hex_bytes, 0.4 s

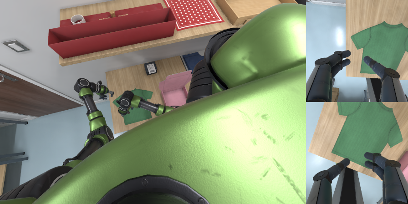R -197 811 196, 2 99 16, 65 -13 75, 34, tips 0 -26 145, 12 26 146, -12 26 146. L -372 797 311, 0 100 0, 97 0 25, 30, tips 0 25 145, 12 -23 146, -12 -23 146. Base. Camera 1801, 0 95 31, 100 0 0

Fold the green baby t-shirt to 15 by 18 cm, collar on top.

7C264578788274DB03C758008118058007D98018007D980180081E7FE800800800C06800800800800800800800800800800800800
